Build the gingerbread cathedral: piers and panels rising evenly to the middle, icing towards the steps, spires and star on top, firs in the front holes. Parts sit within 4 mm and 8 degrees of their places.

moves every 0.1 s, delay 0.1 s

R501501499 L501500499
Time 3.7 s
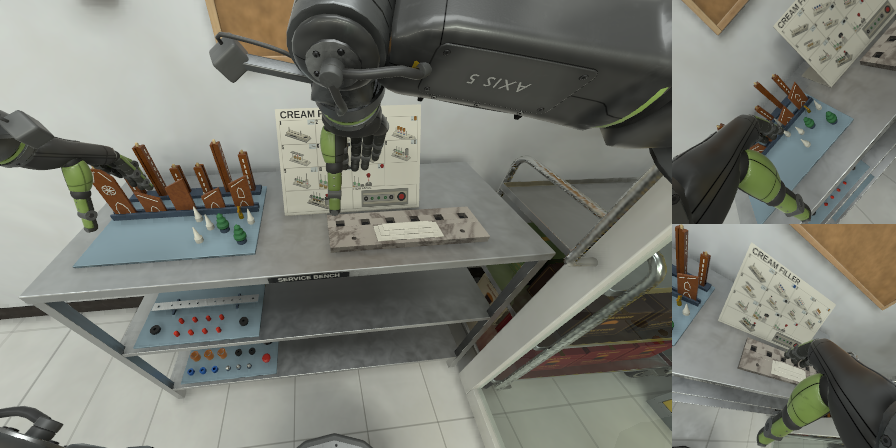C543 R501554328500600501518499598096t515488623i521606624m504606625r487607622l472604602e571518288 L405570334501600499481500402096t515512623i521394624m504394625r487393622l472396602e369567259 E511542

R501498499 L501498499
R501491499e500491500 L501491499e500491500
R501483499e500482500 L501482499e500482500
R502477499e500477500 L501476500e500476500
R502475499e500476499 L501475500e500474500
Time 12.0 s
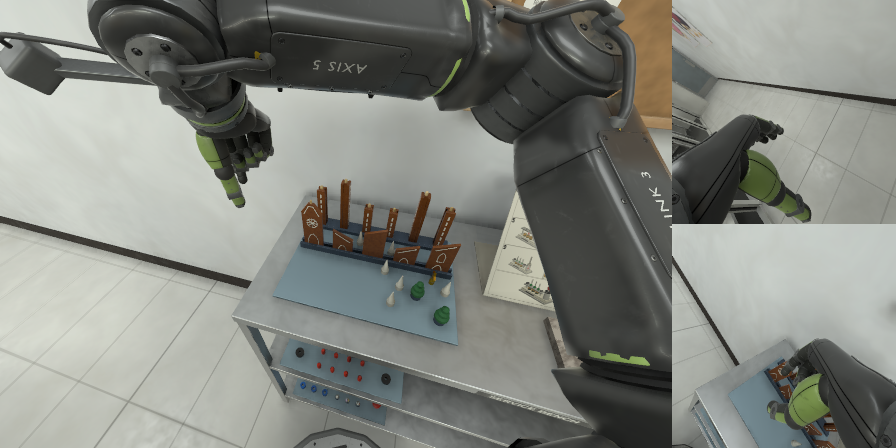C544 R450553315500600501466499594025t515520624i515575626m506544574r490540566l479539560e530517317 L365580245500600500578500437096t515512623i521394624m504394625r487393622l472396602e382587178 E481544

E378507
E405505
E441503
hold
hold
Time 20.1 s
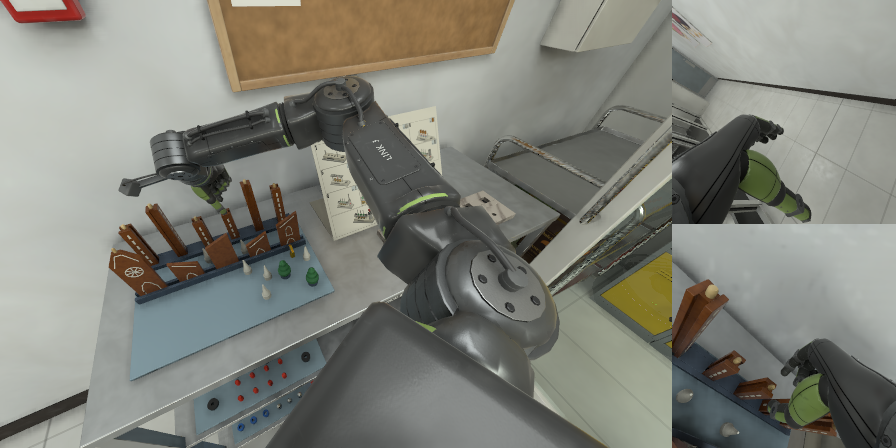C546 R425607368519598509455500589023t515520624i515574626m506544574r490540566l479539560e502544348 L377579170500600500599500490096t515512623i521394624m504394625r487393622l472396602e428587122 E448546

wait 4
R502500500
hold
hold
hold
R500507499
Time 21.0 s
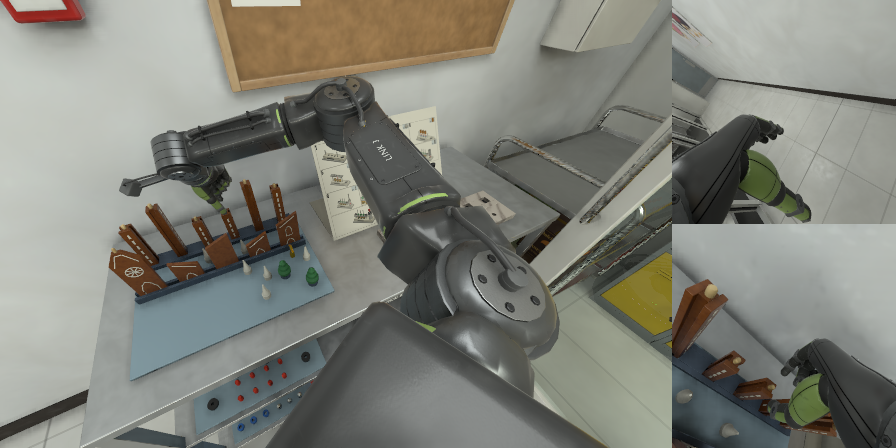C546 R425607368519598509455500589023t515520624i515574626m506544574r490540566l479539560e502543348 L377579170500600500599500490096t515512623i521394624m504394625r487393622l472396602e428587122 E448546

R499514499
R499520500
R500521500e498507500
R501517499e499505500
R501512500e500504500
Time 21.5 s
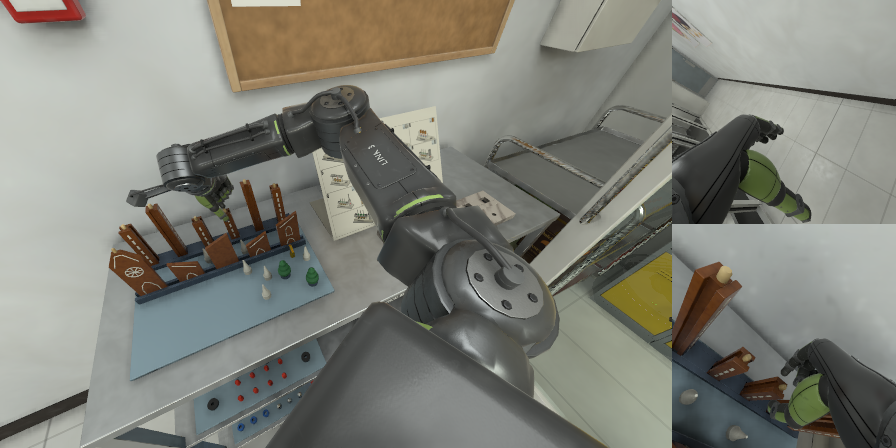C546 R424615368519598509455500589023t515520624i515574626m506544574r490540566l479539560e501547348 L377580170500600500599500490096t515512623i521394624m504394625r487393622l472396602e428587122 E448546

Re500502500
R500502500
hold
hold
Rt500505500i500494500
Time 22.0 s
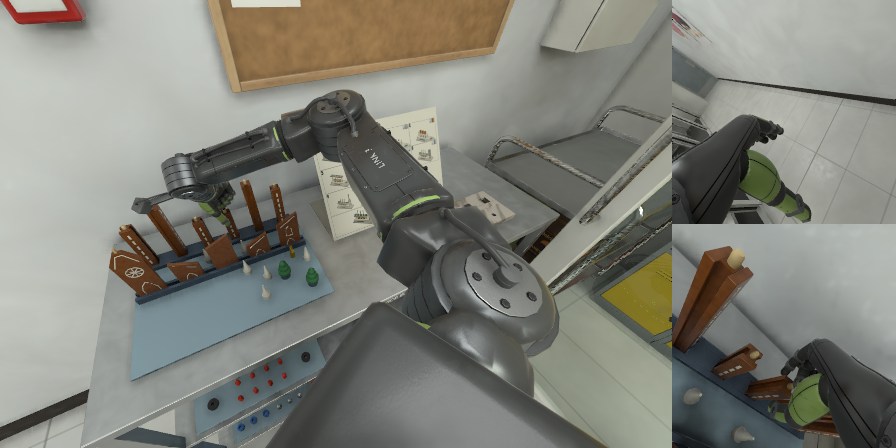C546 R424617368519598509455500589023t515520624i515574626m506544574r490540566l479539560e500548348 L377580170500600500599500490096t515512623i521394624m504394625r487393622l472396602e428587122 E448546

hold
Rt500505500i500494500
Rt500504500i500493500
Rt500504500i500494500
Rt499504500i500493500
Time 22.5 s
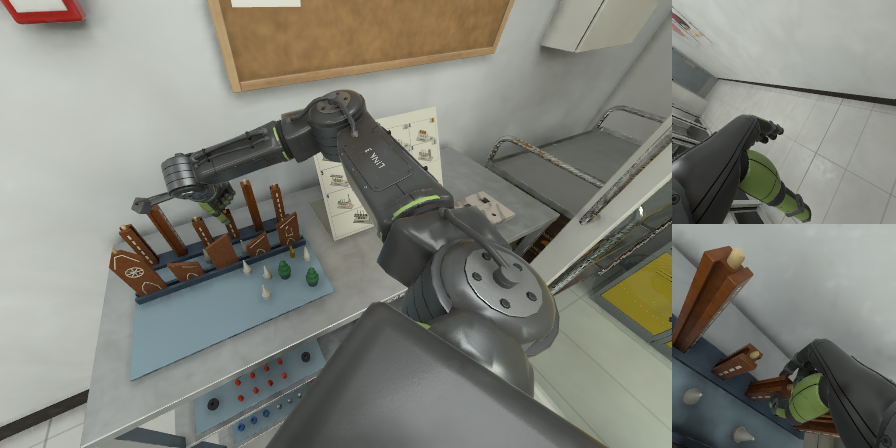C546 R424617368519598509455500589012t515527625i515564626m506544574r490540566l479539560e500548348 L377580170500600500599500490096t515512623i521394624m504394625r487393622l472396602e428587122 E448546

Rt500501500i500497499
Rt500506498i501492497m500500499r500500499l500500499
Rt501511497i502488496m500500497r500500497l500500497
Rt501514496i502487496l501500497
Rm500500497r500500497
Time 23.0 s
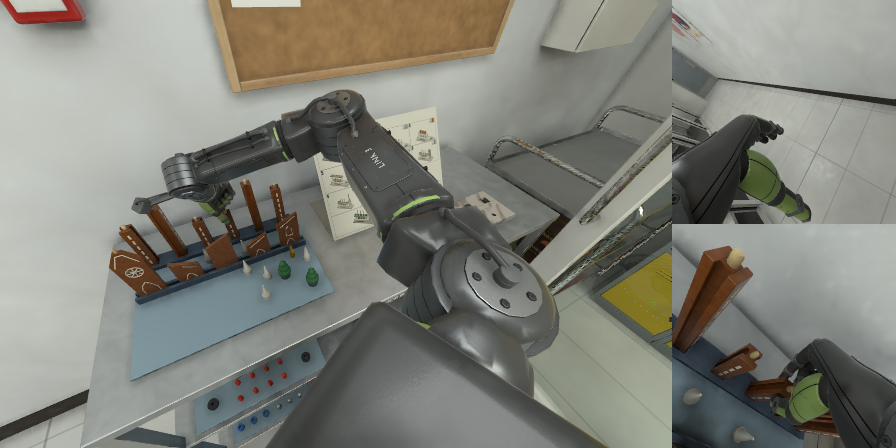C546 R424617368519598509455500589010t515528624i515562625m507544572r490540563l479539557e500548348 L377580170500600500599500490096t515512623i521394624m504394625r487393622l472396602e428587122 E448546

Rt501514496m500500497r500500497l501501497
Rm500500497r500500497
Rm500500497r500500497l500500498
Rt501513497m500500497r500500497l500500498
R501499500
R501492500m500500497r500501498l500501498
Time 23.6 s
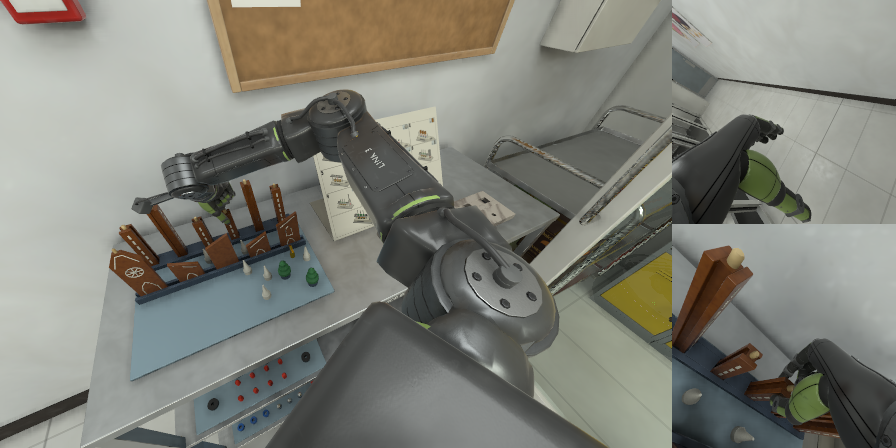C546 R424617368519598509455500589010t515528624i515562625m507544567r490540559l479540553e500548348 L377580170500600500599500490096t515512623i521394624m504394625r487393622l472396602e428587122 E448546

R501483500
R501472500m500500497r500501498
R501464499e505482499
R500456499m500501498r499501499l500501499e506479498
R501451500e506478497
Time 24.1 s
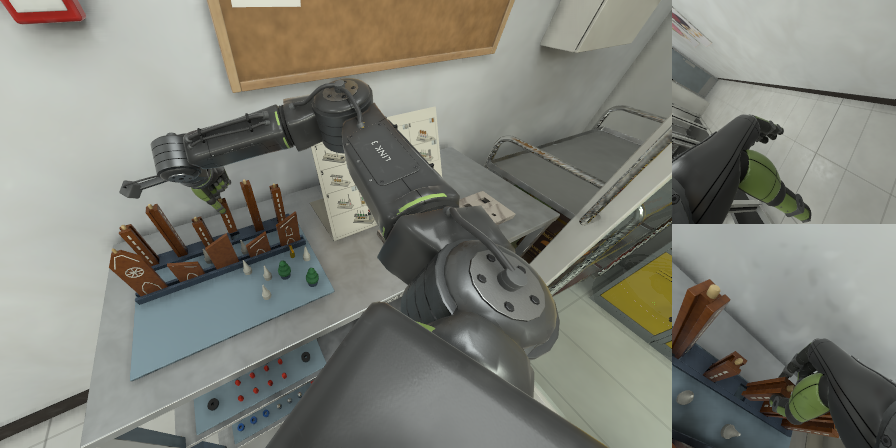C546 R424603368518598509455500589010t515528624i515562625m507544563r490541557l479541552e503541347 L377580170500600500599500490096t515512623i521394624m504394625r487393622l472396602e428587122 E448546

R502448500e506477496
R504448500r500502499e506476495
R510450500e510478496
R517455501e516481498
R526465501
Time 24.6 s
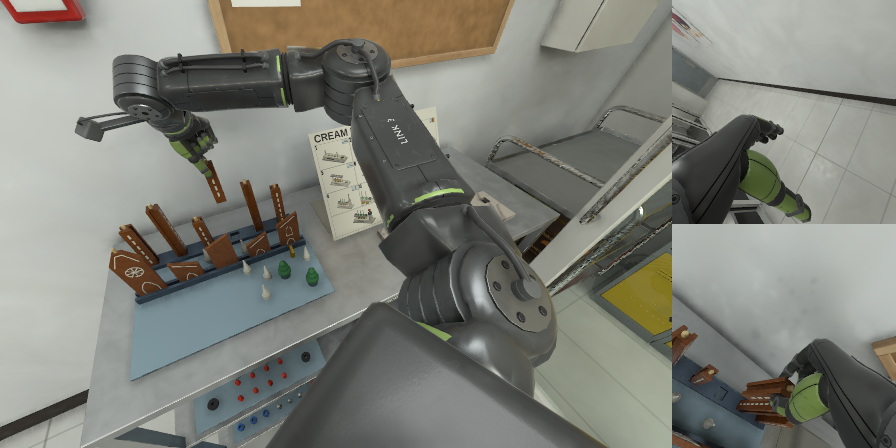C546 R427575368518598509455500589010t515528624i515562625m507545563r490543556l478542551e508528346 L377580170500600500599500490096t515512623i521394624m504394625r487393622l472396602e428587122 E448546

R533475502
R541485502
R546494502
R550502503
R552508503
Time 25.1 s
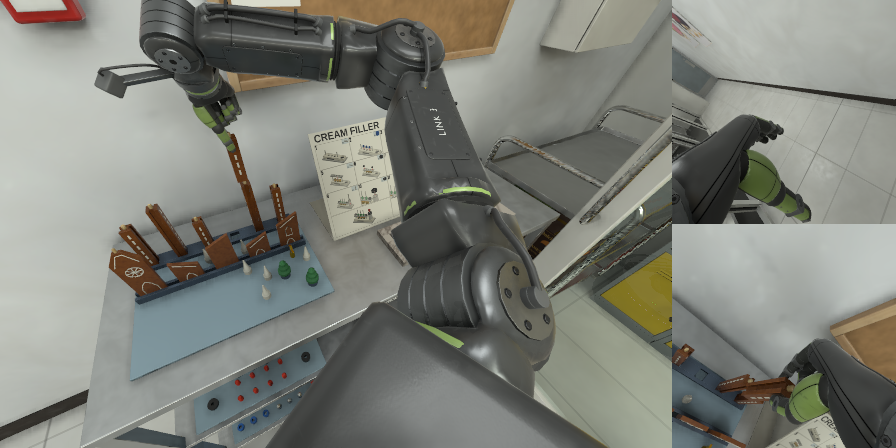C546 R448565369518598510455499589010t515528624i515562625m507545563r490543556l478542551e529529349 L377580170500600500599500490096t515512623i521394624m504394625r487393622l472396602e428587122 E448546

R551511503e550515500
R552513503e551519497
R552513502e549523494
R552513502e549525490
R551512503
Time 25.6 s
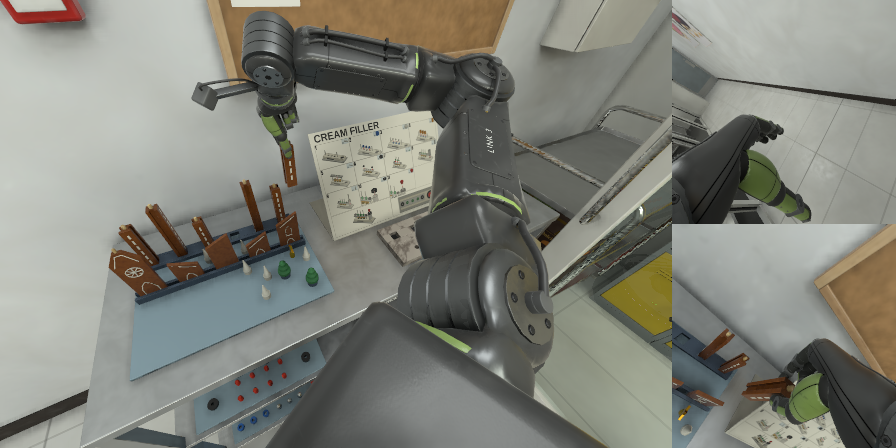C546 R476571370518598510455499589010t515528624i515562625m507545563r490543556l478542551e556541347 L377580170500600500599500490096t515512623i521394624m504394625r487393622l472396602e428587122 E448546

R551512503
R550512503
R551513503
R551513504
R550512506
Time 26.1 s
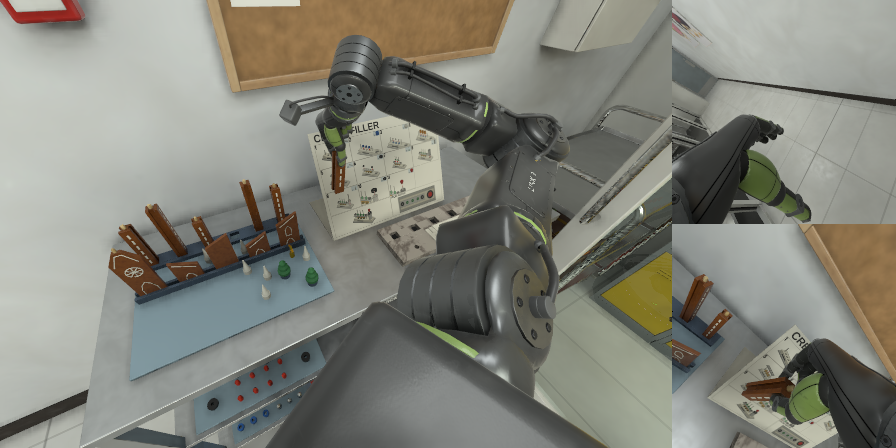C546 R504577372518598510455500589010t515528624i515562625m507545563r490543556l478542551e579560335 L377579170500600500599500490096t515512623i521394624m504394625r487393622l472396602e427587122 E448546

R550513507
R550513509500500500500e523534467
R550513511e518531468
R549513512e515526470
R550513513e512521472
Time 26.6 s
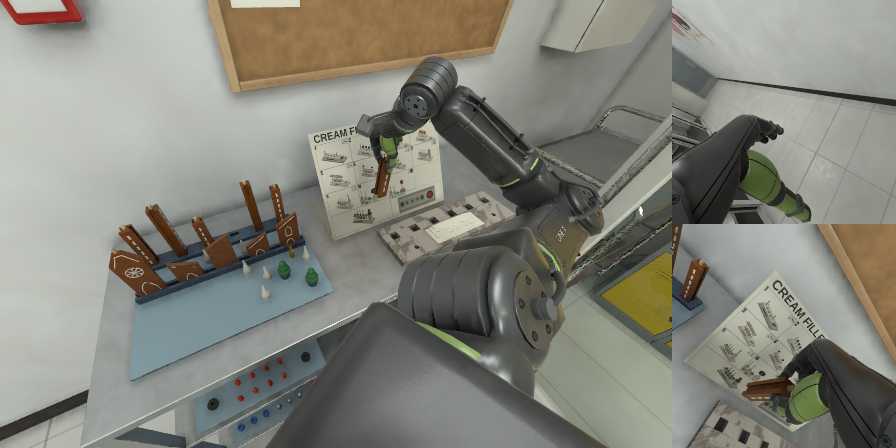C546 R532584377518598509456500590010t515528624i515562625m507545563r490543556l478542551e591577317 L377580170500600500599500490096t515512623i521394624m504394625r487393622l472396602e427587122 E448546

R549512514e509518475
R547512516e507513479
R548513517e505510483
R548513518e503508487
R548512518e503505490
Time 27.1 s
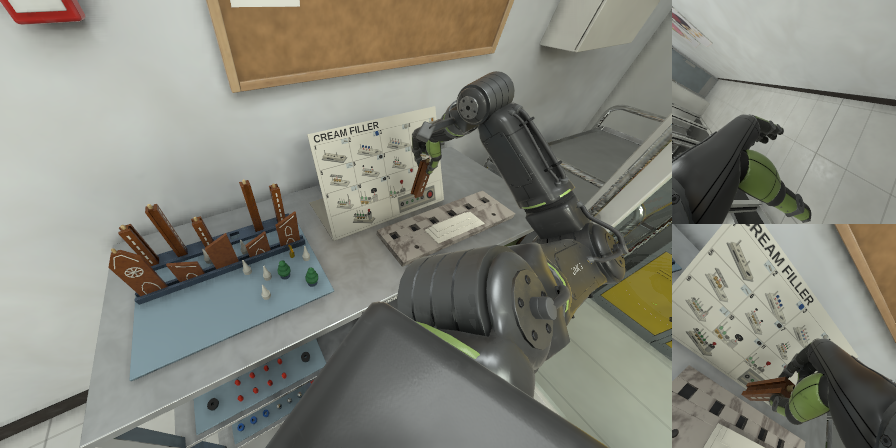C546 R559590386518598509456500590010t515528624i515562625m507545563r490543556l478542551e594584307 L377579170500600500599500490096t515512623i521394624m504394625r487393622l472396602e427587122 E448546

R547512518e502503494
R547512517e501501497
R547512518e500499500
R547512518e500496503
R547512518e499494507
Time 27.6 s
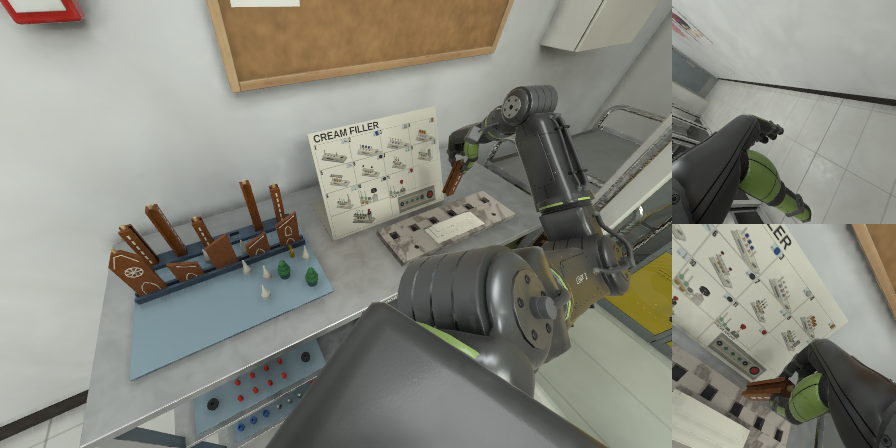C546 R585597395518598509456500590010t515528624i515562625m507545563r490543556l478542551e595584306 L377579170500600500599500490096t515512623i521394624m504394625r487393622l472396602e427587122 E448546

R547512518e498491511
R547512518e496489514
R547512518501500499500
R542514516
R536516514
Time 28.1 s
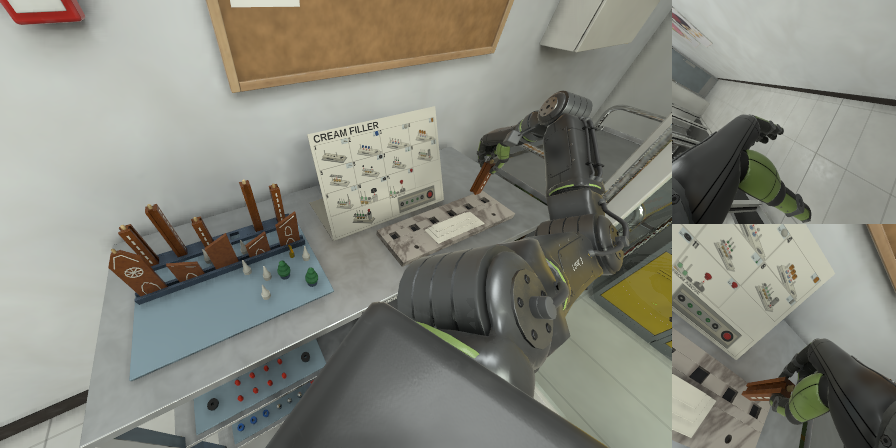C546 R611604405518598509455500589010t515528624i515562625m507545563r490543556l478542551e592577315 L377579170500600500599500490096t515512623i521394624m504394625r487393622l472396602e427587122 E448546

R524516510
R511514506
R503509502
hold
hold
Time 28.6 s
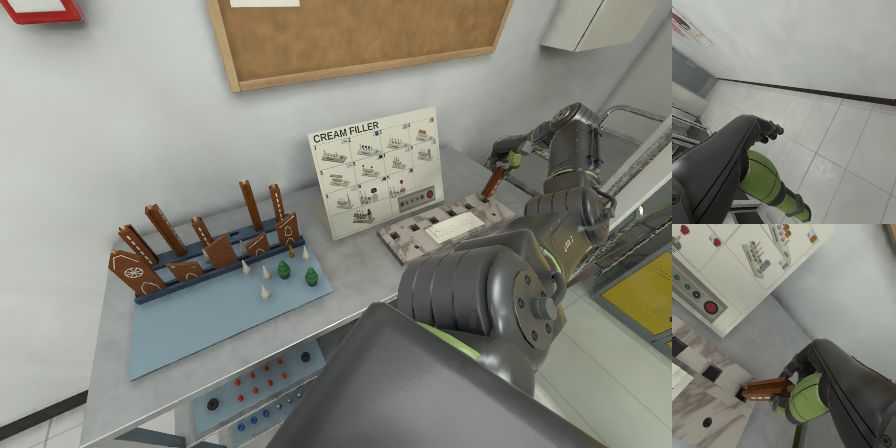C546 R621611408518598509455500589010t515528624i515562625m507545563r490543556l478542551e590574320 L377579170500600500599500490096t515512623i521394624m504394625r487393622l472396602e427587122 E448546

hold
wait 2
R498500500
hold
R498501500
hold
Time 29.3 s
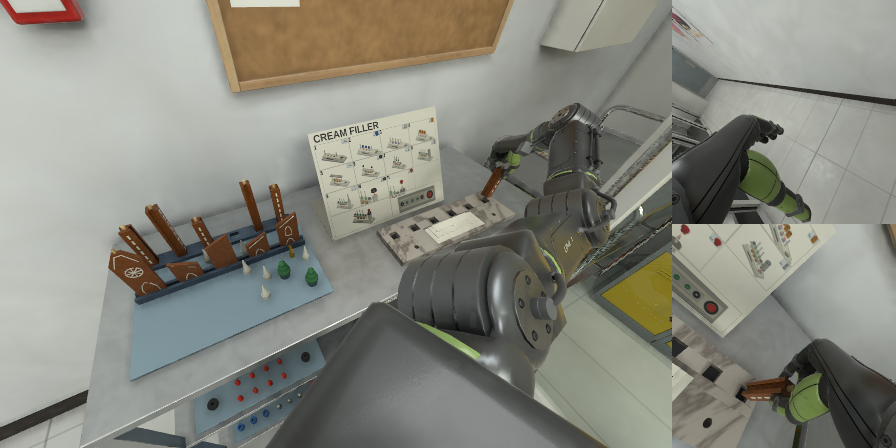C546 R620610408519598509455500589010t515528624i515562625m507545563r490543556l478542551e590574320 L377579170500600500599500490096t515512623i521394624m504394625r487393622l472396602e427587122 E448546

hold
Rt502514496
R499501499500501500500
R498503497500501499500
R497506497499501498500
R497507497499501498500
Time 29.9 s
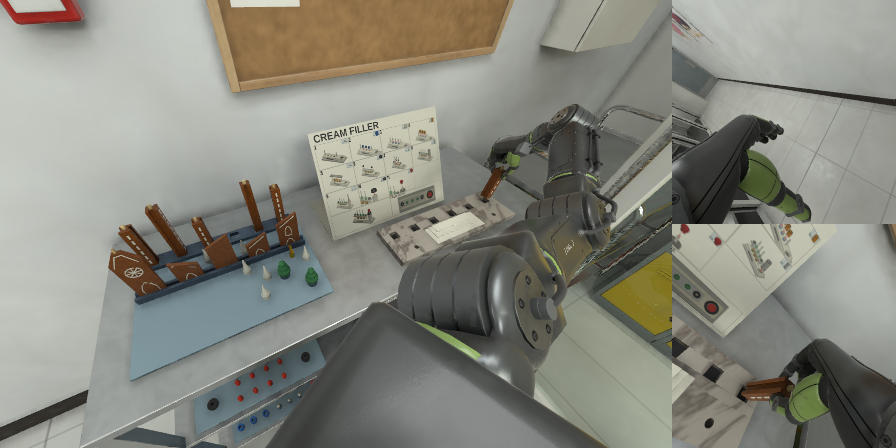C546 R620611408520598509456501590010t516528624i515562625m507545563r490543556l478542551e591576318 L377579170500600500599500490096t515512623i521394624m504394625r487393622l472396602e427587122 E448546

R498505498
hold
hold
R500501500500499499500
R500502501501499499500
R501504502501499499500
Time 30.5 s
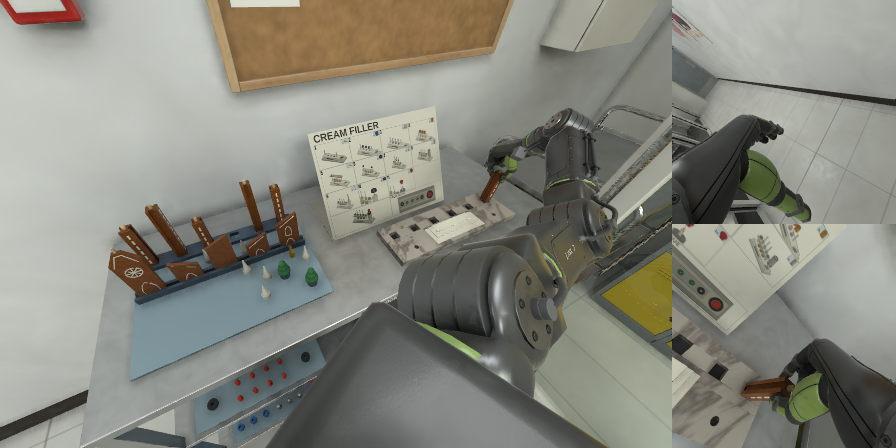C546 R620613407522597508456502590010t516529624i515562625m507545563r490543556l478542551e591577317 L377579170500600500599500490096t515512623i521394624m504394625r487393622l472396602e427587122 E448546

R501506502
R500506501
R499506500
R499507500
R499507500
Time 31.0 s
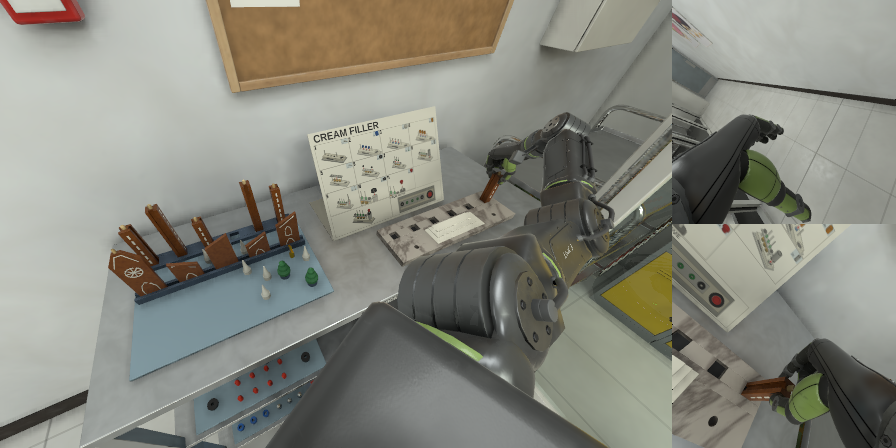C546 R620616408522597509456502590010t516529624i515562625m507545563r490543556l478542551e590578317 L377579170500600500599500490096t515512623i521394624m504394625r487393622l472396602e427587122 E448546

hold
hold
hold
Rt500507498i501494498
Rt501500500i500499500
Rt500498500i500502500
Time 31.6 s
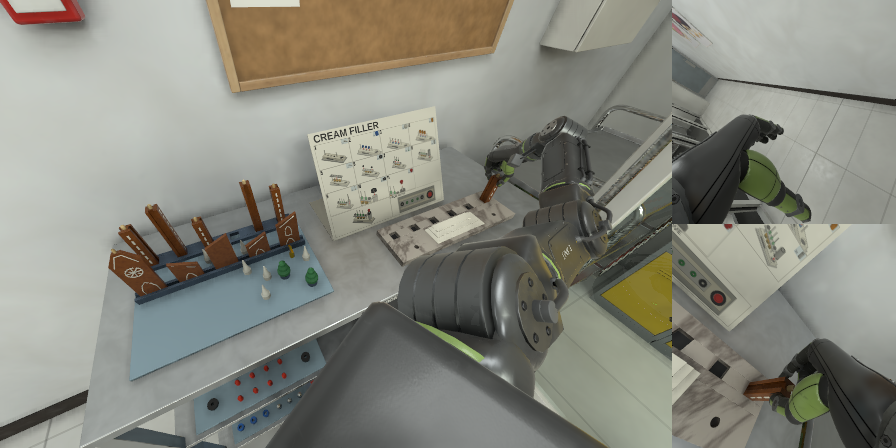C546 R620617408522597509456502590011t516528624i515563625m507545563r490543556l478542551e590578317 L377579170500600500599500490096t515512623i521394624m504394625r487393622l472396602e427587122 E448546

Rt500496500i500504500
Rt500491500i500510500m500500502r500499502l500499501
Rt499493500i500509500m500498506r500496503l501497503
Rt499497500m500498507r500499505l501498505
Ri500501500m499499507r500499504l500499503
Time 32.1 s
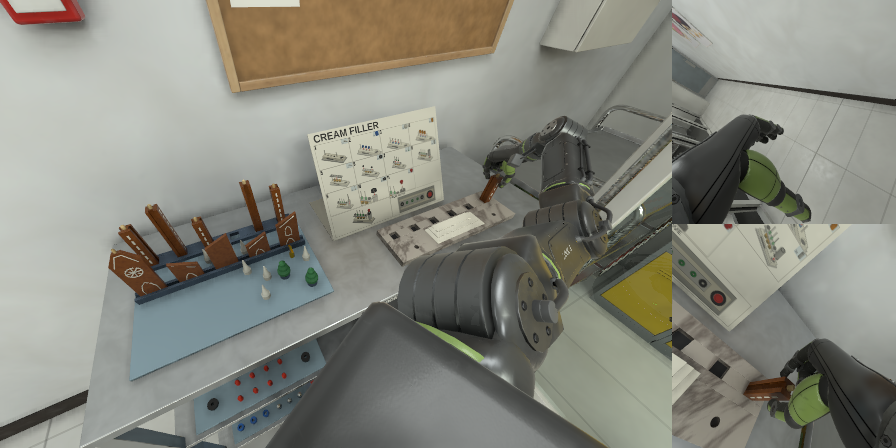C546 R620617408522597509456502590024t516520624i515573626m507544567r490540558l478540553e590578317 L377579170500600500599500490096t515512623i521394624m504394625r487393622l472396602e427587122 E448546

Rm499500505r500501505l500500502
Rm500500504l500500502
Rr500500503
Rr500500502l501500502
hold
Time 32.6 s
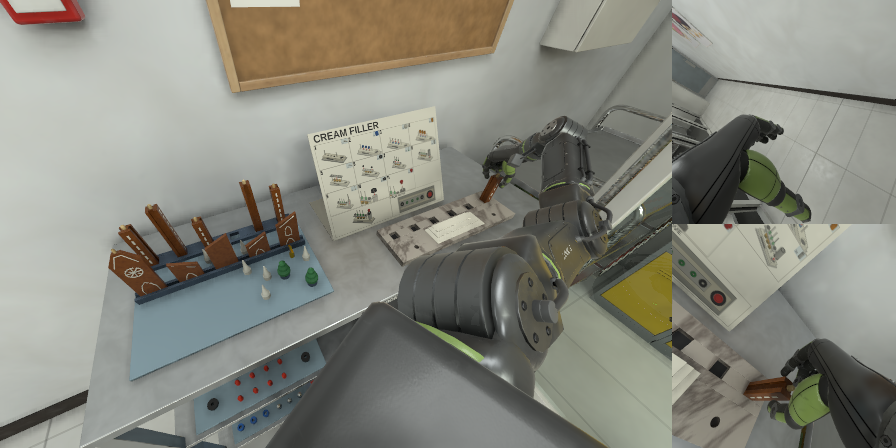C546 R620617408522597509456502590023t515520624i515573626m507543574r490541565l478539557e590578317 L377579170500600500599500490096t515512623i521394624m504394625r487393622l472396602e427587122 E448546

R499496500r500499501l500500502
R498487500r500499501l500500502
R490480496
R476478490
R464479485499500501500
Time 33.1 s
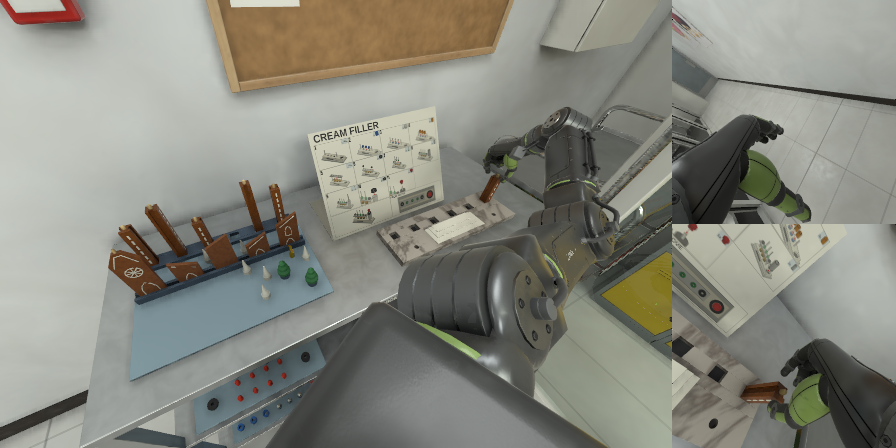C546 R615609406522597509456502590023t515520624i515573626m507543574r490540566l479539560e593578313 L377579170500600500599500490096t515512623i521394624m504394625r487393622l472396602e427587122 E448546

R455483482499500502500e505515481
R451487481499500502500e503515483
R451489481498500503500e502511487
R450488481498500504500e502507491
R450488480498500504500e501505494
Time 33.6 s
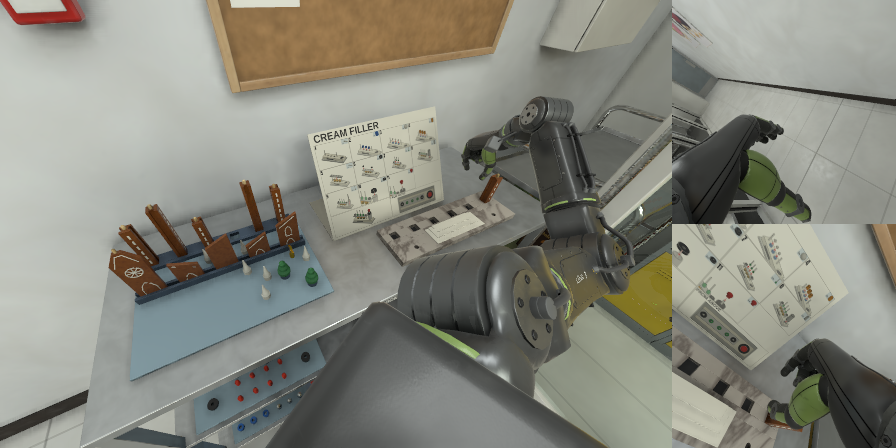C546 R590600395519598508456501590023t515520624i515573626m507543574r490540566l479539560e595585305 L377579170500600500599500490096t515512623i521394624m504394625r487393622l472396602e427587122 E448546

R451488480497499504500e499504497
R451488481497499505500e498503501
R450488482498500505500e498501503
R451488482498500505500e498499506
R450488481497500505500e497498509
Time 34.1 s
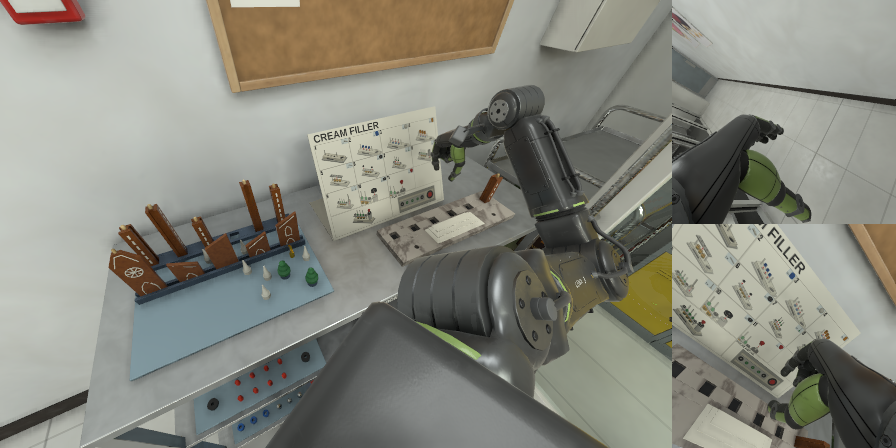C546 R563593385511599504455501590023t515520624i515573626m507543574r490540566l479539560e594586305 L377580170500600500599500490096t515512623i521394624m504394625r487393622l472396602e427587122 E448546

R451488481497500504500e496496512
R452488481498500504500e496494513
R451488481498500504500e495492516
R451488481498500504500e494490519
R451487482498499505500e492487522
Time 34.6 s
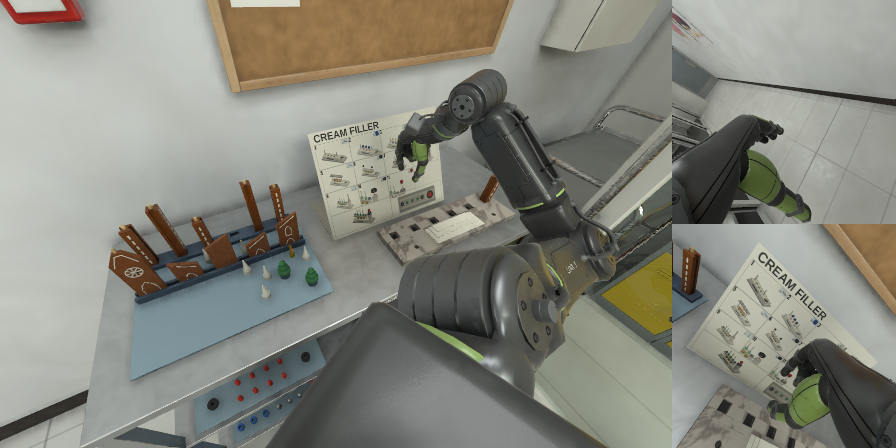C546 R536586374504600501456501590023t515520624i515573626m507543574r490540566l479539560e592582313 L377579170500600500599500490096t515512623i521394624m504394625r487393622l472396602e427587122 E448546

R451488483497500505500e491483524
R451488485497500504500e488479527
R450487488498500504500e484474530
R449488492498500504500
R448488497498500505500
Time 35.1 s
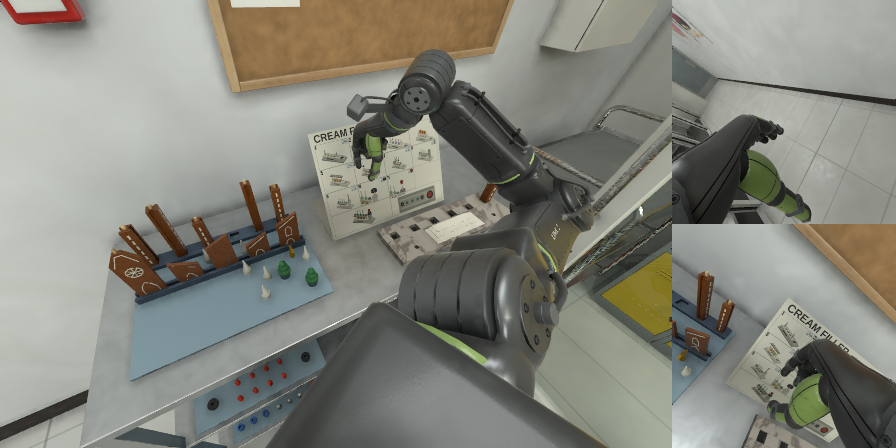C546 R508578366496600497455501589023t515520624i515573626m507543574r490540566l479539560e584569328 L377580170500600500599500490096t515512623i521394624m504394625r487393622l472396602e427587122 E448546

R448488502498500505500
R449488508498500504500
R450489514498500504500
R451490519499500505500
R453493522499500505500
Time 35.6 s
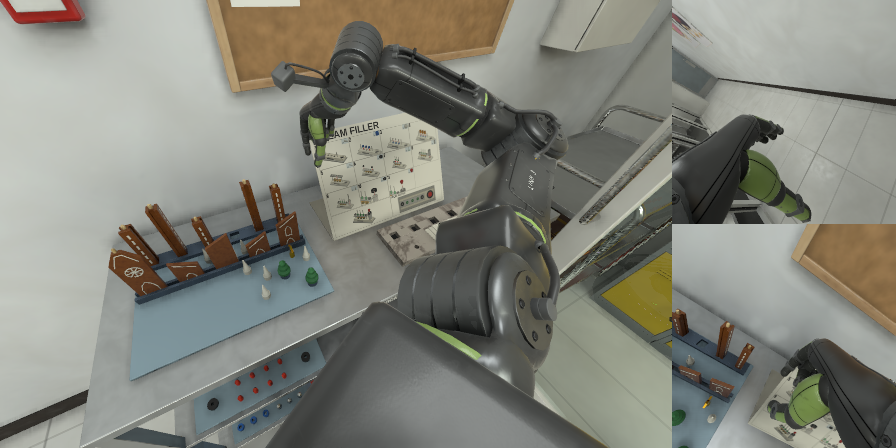C546 R480572371489599493455501589023t515520624i515573626m507543574r490540566l479539560e569549342 L377579170500600500599500490096t515512623i521394624m504394625r487393622l472396602e428587122 E448546

R455500524499500504500e467474514
R457511524499500504500e469478511
R464523521499501504500e474490509
R474536516500501503500e482501507
R484543511e489506505
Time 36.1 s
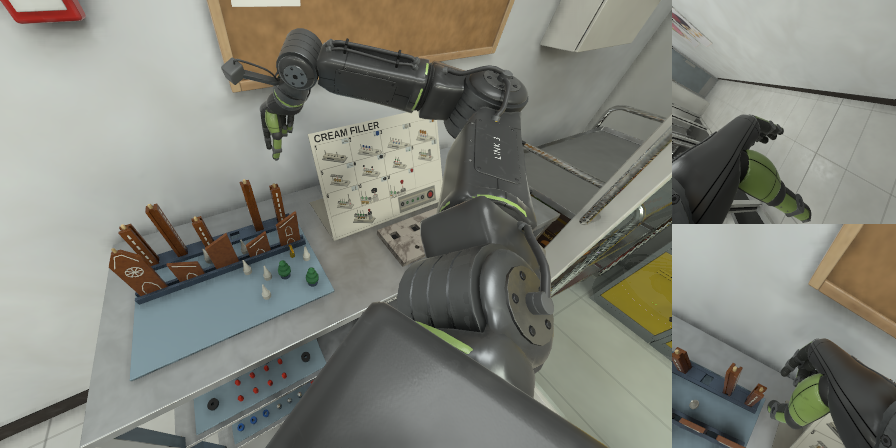C546 R459580382483598490455501589023t515520624i515573626m507543574r490540566l479539560e553541348 L377579170500600500599500490096t515512623i521394624m504394625r487393622l472396602e428587122 E448546

R492545507500500502500
R497541504
R500530502
R501518500
hold
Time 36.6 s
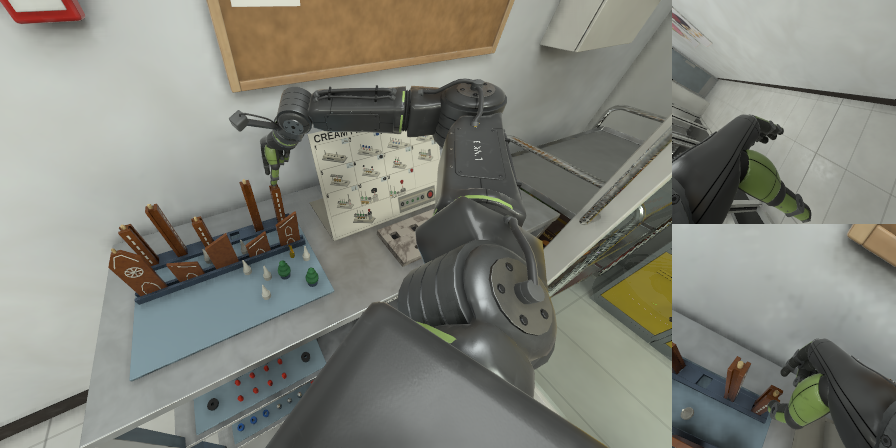C546 R456598384481598490455500589023t515520624i515573626m507543574r490540566l479539560e551545349 L377579170500600500599500490096t515512623i521394624m504394625r487393622l472396602e428587122 E448546

hold
R500501500
hold
R501505500
R502511501
R502516501
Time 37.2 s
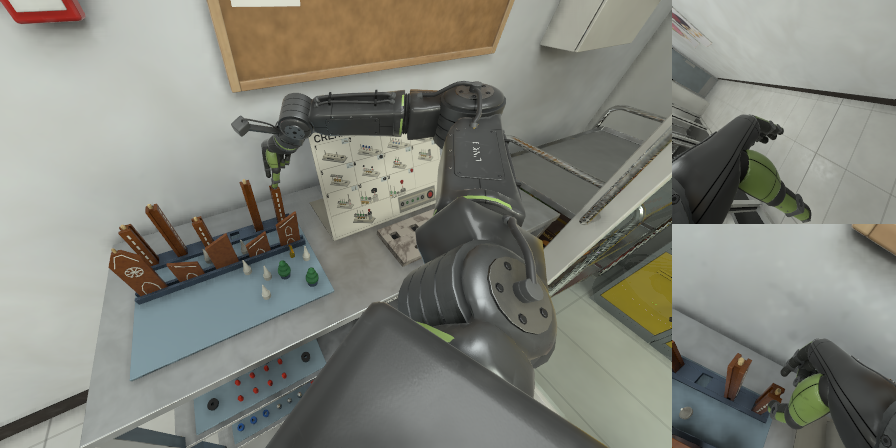C546 R456600384481598490455500589023t515520624i515573626m507543574r490540566l479539560e551546349 L377580170500600500599500490096t515512623i521394624m504394625r487393622l472396602e428587122 E448546

R502520501
R501519500501500500500
R500514500
R500509499
hold
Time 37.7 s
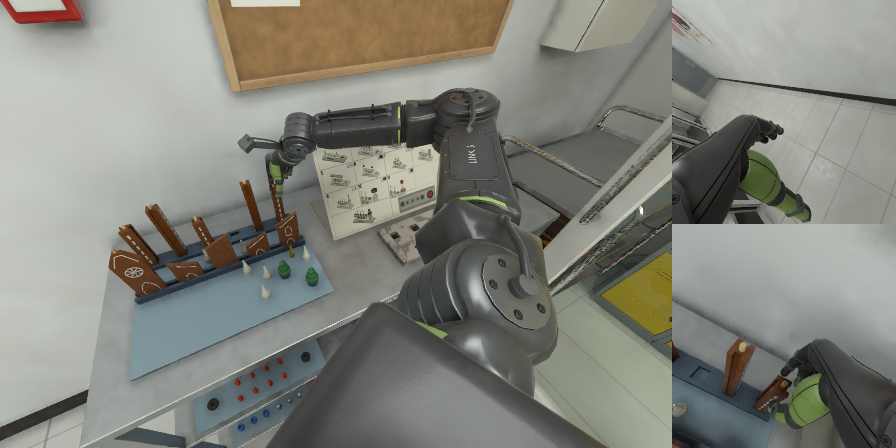C546 R456608384482598491455500589023t515520624i515573626m507543574r490540566l479539560e550548350 L377579170500600500599500490096t515512623i521394624m504394625r487393622l472396602e428587122 E448546

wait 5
R501501500
hold
hold
hold
Rt500505500i500494500
hold
